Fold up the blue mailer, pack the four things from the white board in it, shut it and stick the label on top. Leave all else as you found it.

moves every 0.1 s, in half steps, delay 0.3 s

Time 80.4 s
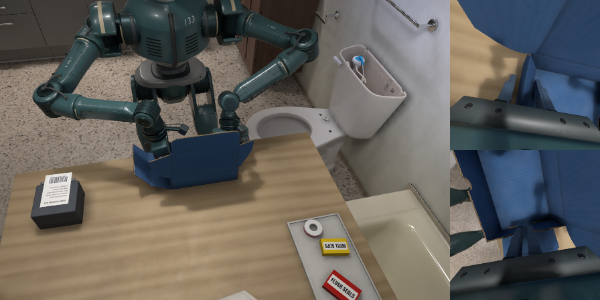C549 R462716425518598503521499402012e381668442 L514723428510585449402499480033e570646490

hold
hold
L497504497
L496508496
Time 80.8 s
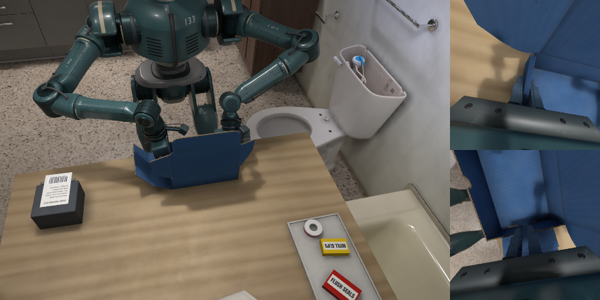C549 R463716425518598502521499402012e381668442 L516723429510586449402499479010e570646491

hold
hold
hold
hold
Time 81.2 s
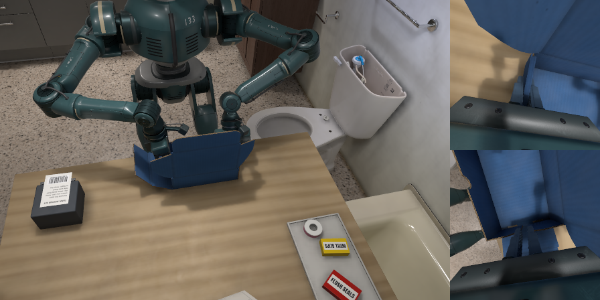C549 R463716425518598502521499402012e381668442 L516723429511586449402500479008e570646491

hold
R496482502503500503540 L496512496
R493446499501502501540 L497514497
R488420495500512497540
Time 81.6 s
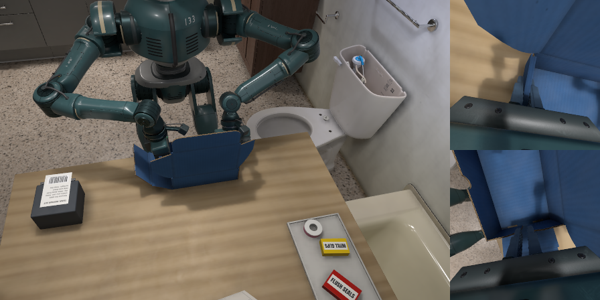C549 R463716425518598502521499402012e381668442 L516723429511586449402500479008e570646491

R481416491500528492537e469458505
R469438483498552482500
R459462477499572475500
R453478477502578467500
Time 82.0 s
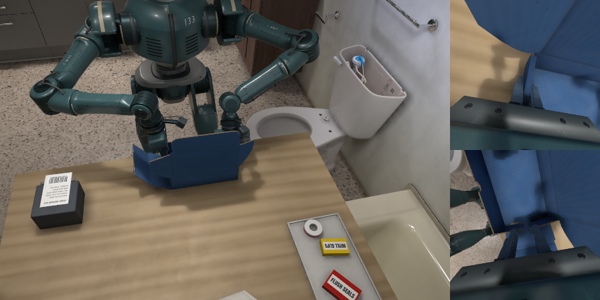C549 R461706425518598502517499402036e379663442 L516723428511585449402500479008e570646490

R455482476506578463500
R453488474509578460500
R450492475513576458500
R442506472516572455500
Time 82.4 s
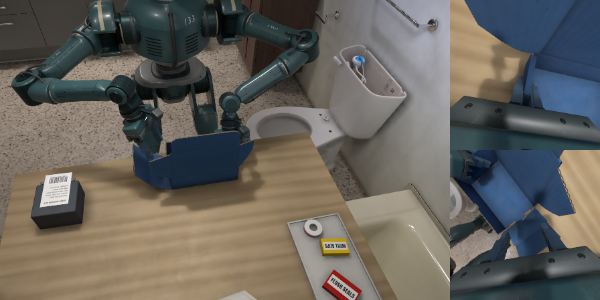C549 R453696421533594489470499404064e365661448 L516723428511585449402500479008e570646490

R434522468517568456500
R429540469515560462500
R429550469514550469500
R432556469514544472500
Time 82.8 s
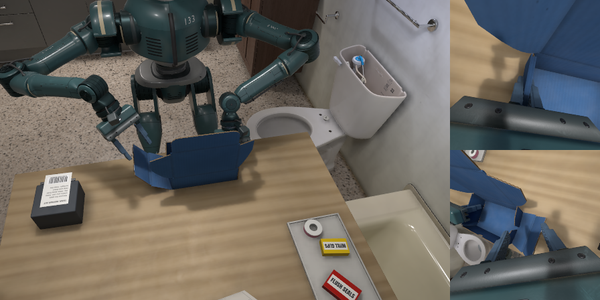C549 R442694416550582472427522436064e348664461 L516724428510585449402500479008e570646490

R436556470513540474500
R461536484507524483500
R485514492
hold
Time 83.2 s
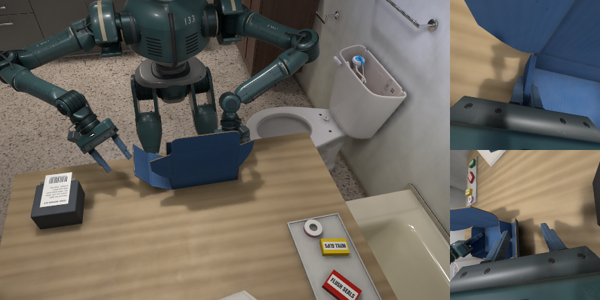C549 R426704410555572459417547472064e336664476 L516724428511585449402500479008e570646490

hold
hold
hold
L500514500
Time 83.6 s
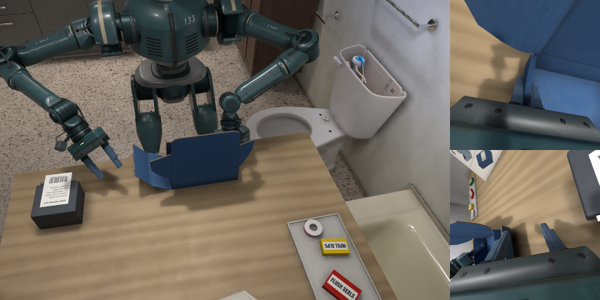C549 R421708407556569455418555482064e334663480 L516724428511585449402500479008e570646490

R504502498
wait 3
R511520502501502499500
R523538504
R534544506500500497500
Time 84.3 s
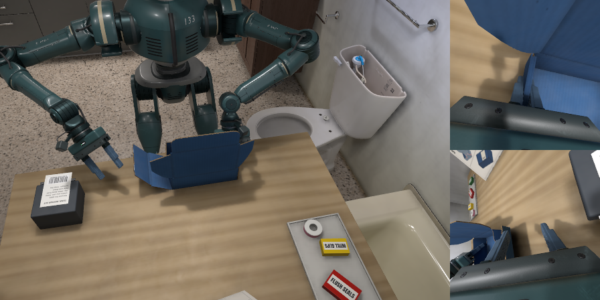C549 R422708407556570455418554482064e334663480 L516724428511585449402500479008e570646490

R539536505e517520478
R537522506
R534504506
R536486508501500499500
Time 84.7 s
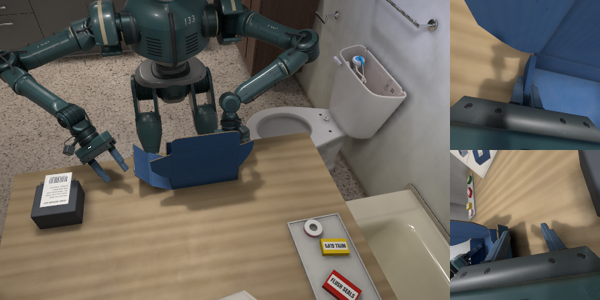C549 R426714408557569455419555483064e336667478 L516724428511585449402500479008e570646490

R539470508
R542466507501500499500
R542468507
R546474509
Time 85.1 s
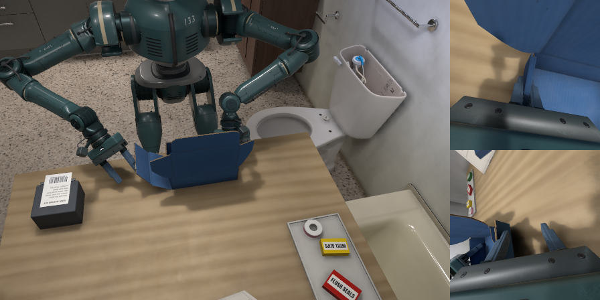C549 R434716410557569455419556483064e339670473 L516724428511585449402500479008e570646490

R550480510
R552486511500500503500
R552490511498500509500e544512459
R552498511497498513500e553510456
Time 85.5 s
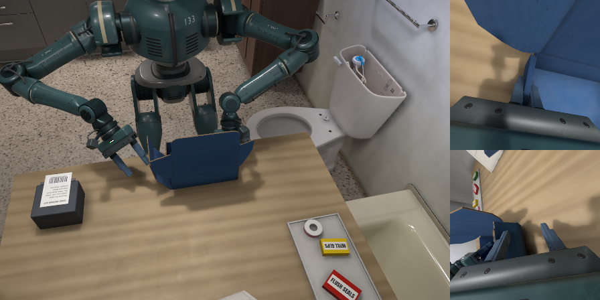C549 R443709412557568455419557483064e343672468 L516724428511585449402500479008e570646490

R550504510496498520500e561510452
R547508510496500529500e573508448
R543510509495500536500e583500446
R537512509495498539500
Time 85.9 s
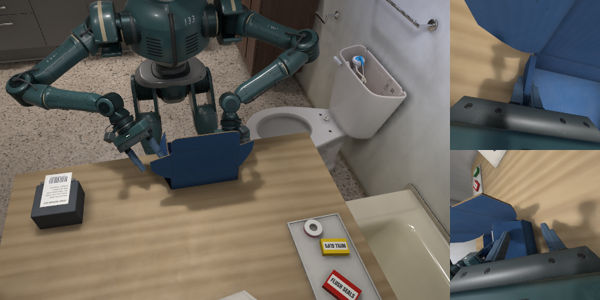C549 R454707414554571454416552482064e353675460 L516724428511585449402500479008e570646490

R530514511498498538500
R528518511501498538500
R520528510504498538500
R509540508507498531500
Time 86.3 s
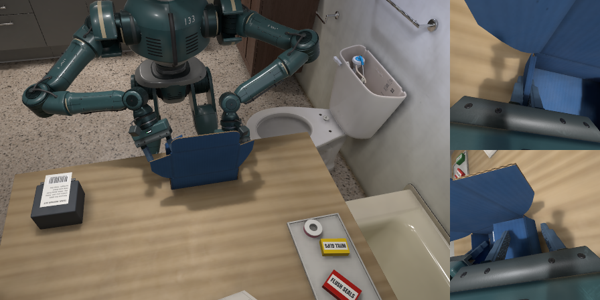C549 R463708416535580452407529480064e370675449 L516724428511585449402500479008e570646490

R499550507508498524500
R490550496498500511500
R488542487489500501500
R491524486490500496500
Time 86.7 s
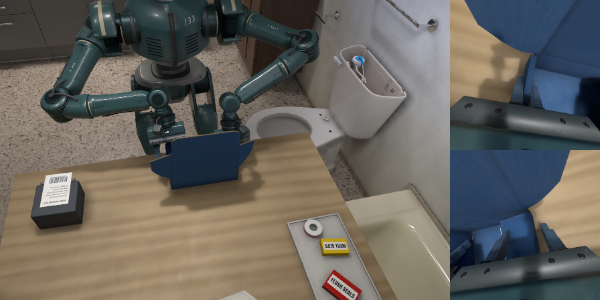C549 R467713419514587454402505479064e385673443 L516724428511585449402500479008e570646490

R495510493
hold
hold
R497508497500500503460
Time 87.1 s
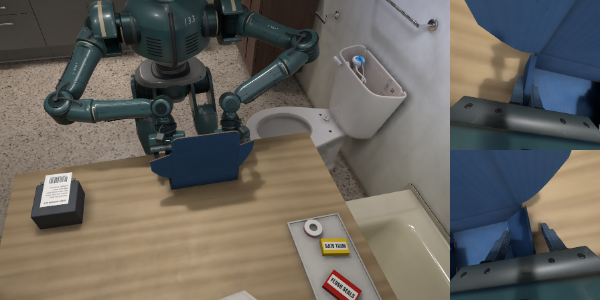C549 R465721418511586450402500479065e384677444 L516724428511585449402500479008e570646490

R496514496500500503460
R497516497500500500460
R497514497500500500460
R497510497500500500460
